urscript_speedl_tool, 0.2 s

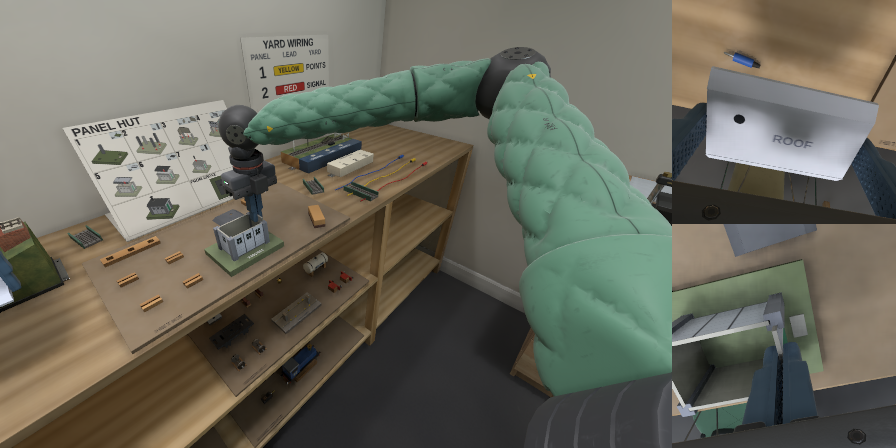R -191 390 605, -1 100 0, 68 0 74, 2. L -515 321 272, 13 98 -12, 68 0 73, 105. Camera 481, 0 56 83, 100 -1 0

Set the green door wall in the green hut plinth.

speedl(in_tool([-0.003, 0.000, 0.040, 0.00, 0.00, 0.00]), a=5) # right
rq_move(255) # right
speedl(in_tool([0.000, 0.002, 0.000, 0.00, 0.00, 0.00]), a=5) # left
rq_move(34) # left
